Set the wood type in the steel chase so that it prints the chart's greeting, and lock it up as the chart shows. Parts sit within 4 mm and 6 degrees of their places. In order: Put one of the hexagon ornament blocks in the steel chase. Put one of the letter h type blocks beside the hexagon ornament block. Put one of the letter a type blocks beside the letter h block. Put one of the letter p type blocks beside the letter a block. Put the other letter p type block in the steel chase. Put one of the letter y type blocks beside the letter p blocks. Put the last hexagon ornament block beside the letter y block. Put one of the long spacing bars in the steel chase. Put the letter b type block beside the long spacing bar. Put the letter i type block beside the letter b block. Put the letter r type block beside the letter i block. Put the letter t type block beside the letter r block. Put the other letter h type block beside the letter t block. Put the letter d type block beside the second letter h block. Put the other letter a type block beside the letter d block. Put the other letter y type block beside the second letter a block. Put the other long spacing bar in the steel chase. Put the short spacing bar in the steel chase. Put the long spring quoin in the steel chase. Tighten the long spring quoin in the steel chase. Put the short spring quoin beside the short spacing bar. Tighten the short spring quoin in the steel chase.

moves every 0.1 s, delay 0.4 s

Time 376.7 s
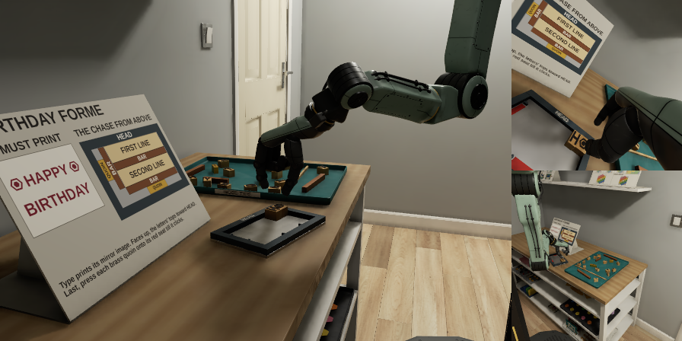C514 R511569492490599506416489553019t519530649i520583650m508554587r487548579e618525519

R501504542500488498500
R502506539500489498500
R501505529500492499500
R500503517501495499500
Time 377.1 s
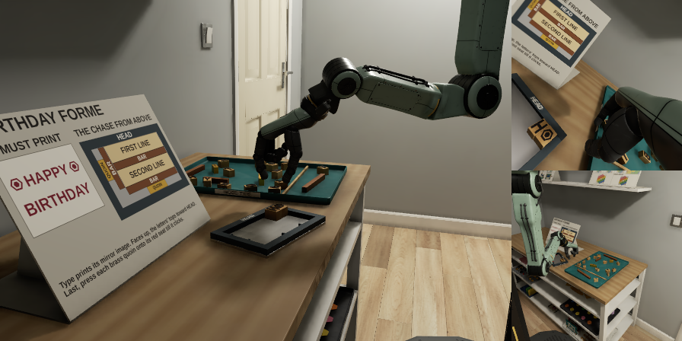C514 R512570514493600502405493531019t519530649i520583650m508553589r487548579e630525525

R500501507
hold
R501500500500500500500
hold
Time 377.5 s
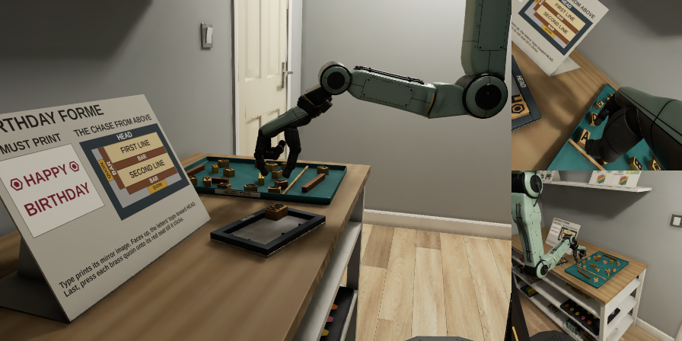C514 R512572529496600500402496517019t519530649i520583650m508553589r487548579e631525524

hold
R499504497t500498500i500502500
R499508494
R498513493t500498500
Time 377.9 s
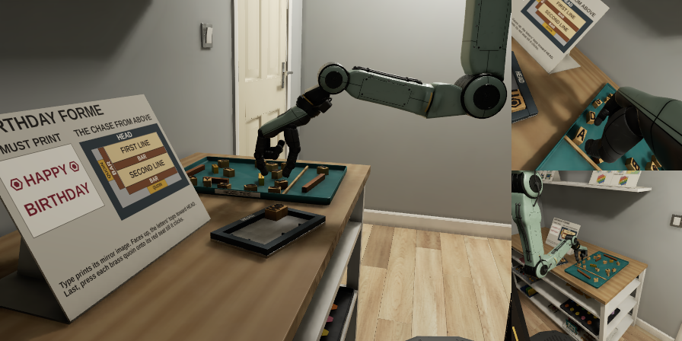C514 R513572530496600501401496516019t519530649i520583650m508553589r487548579e631525524

R499517493500499501500
R500516496
R500512499500500500500
R500506500
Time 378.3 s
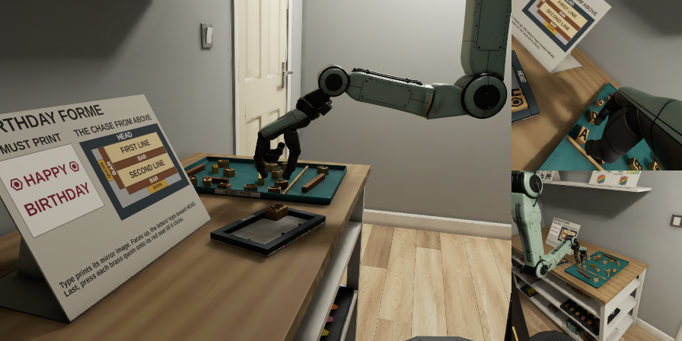C514 R512574528496600501401496516021t519528649i520584650m508553589r487548579e631525524

hold
hold
hold
Rt500504500i500497500
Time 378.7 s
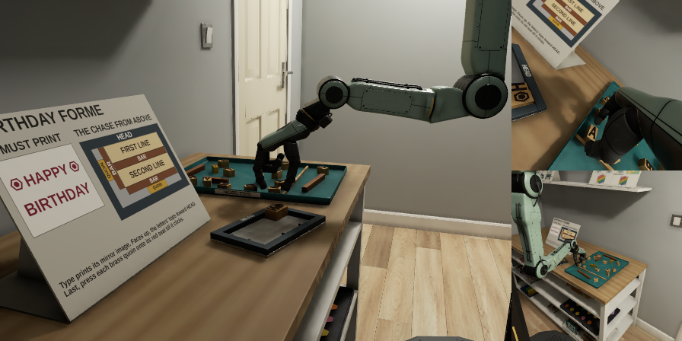C514 R512580527496600501401496515022t519528649i520584650m508553589r487548579e631525524

Rt500505500i500495500
Rt500505500
Rt500504500i500495500
Rt500504500i501495500
Rt500501500i500499500
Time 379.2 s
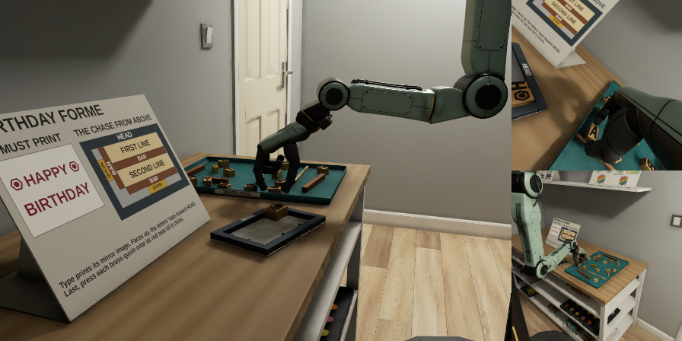C514 R512581527496600501401496515018t519530649i520582650m508553589r487548579e631525524

Rt501504499i501495499m500500499r500500499
Rt501508498i501492498m500500496r500500496
Rt501510497i501490497
Rm500500496r500500496
R500496500t500511497i501489497m500500496r500500497
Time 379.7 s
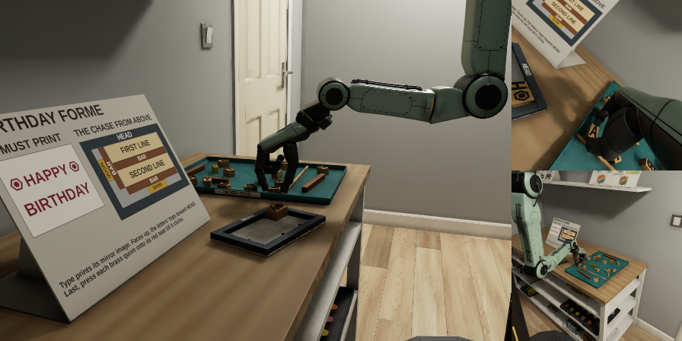C514 R512581527496600501401496515014t519533649i520579651m508553589r487548579e631525524

R500489500m500500496r500500497
R500482499t501511498m500500496r500501497
R499476496500501500500
R498478486500504501500m500500496r500501497
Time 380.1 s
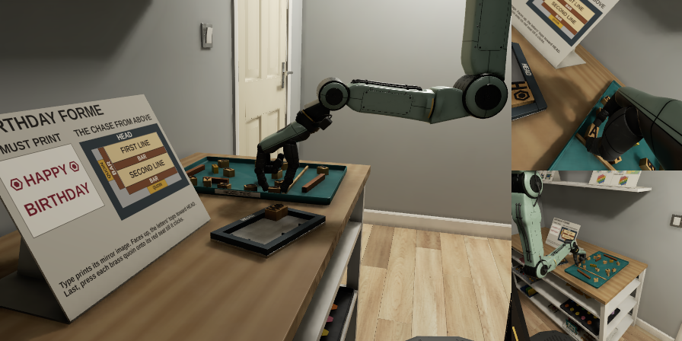C514 R512581527496600501401496515013t520534648i520578650m508553585r487548575e631525524

R497486472500508501500
R496494462501511502500m500500497r500501497
R495497457501512502500m500501498
R496499455500513502500
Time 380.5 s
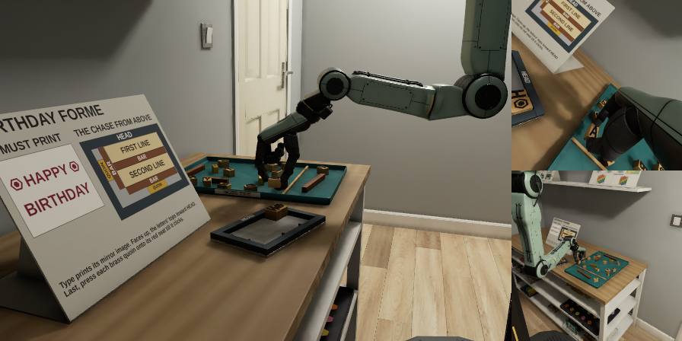C514 R512572525495600501402495517012t519534649i520578650m508553580r487549571e631525524

R495500453500513503500r500501499
R495503452501513502500
R494505451501514502500
R494506452501514502500
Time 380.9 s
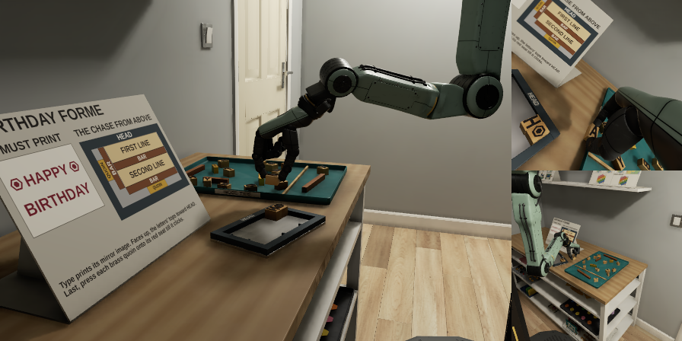C514 R510569508492600503406492533013t519534649i520578650m509553577r487550568e625526524

R496505463500510501500
R498502477500506501500
R499501490
hold
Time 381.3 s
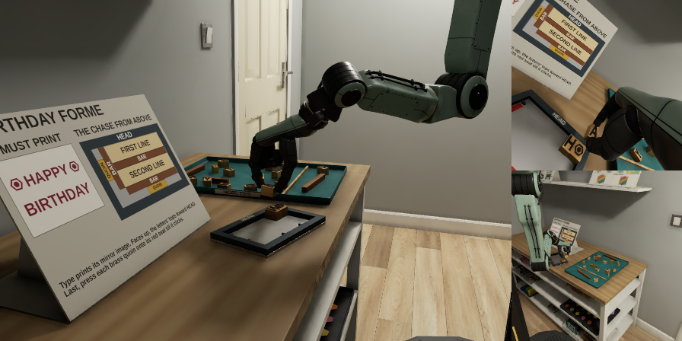C514 R507570487489599507416487552013t519534649i520578650m509554576r486551568e612524515

R500500500499500499500
R500500500
hold
R501502500
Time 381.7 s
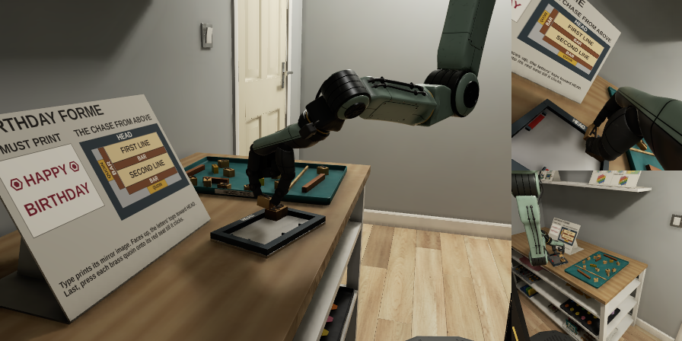C514 R506572478488599509421485559013t519534649i520578650m509554576r486551568e608523510

R501505501500501500500
R501510501
R501513500500501500500
R501514500
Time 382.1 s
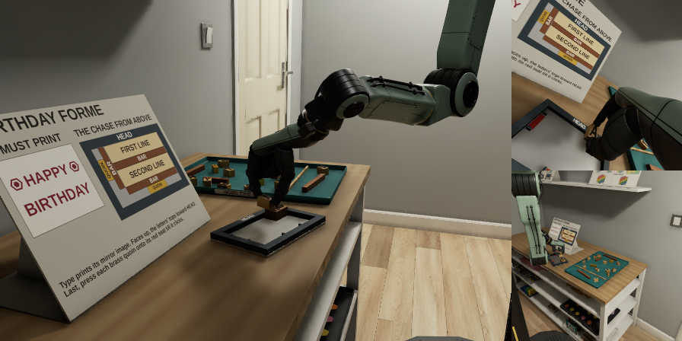C514 R506572478489599508421486559013t519534649i520578650m509554576r486551568e608523510

R500512500
R501508501
R502504502
R502502503
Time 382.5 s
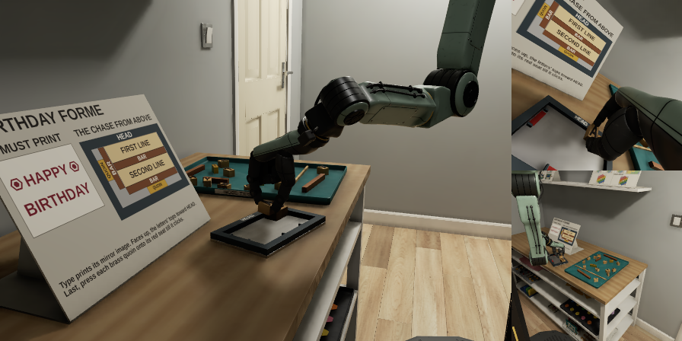C514 R507577478489599509422486561013t519534649i520578650m509554576r486551568e608523510

R502501503
hold
R501500501
hold
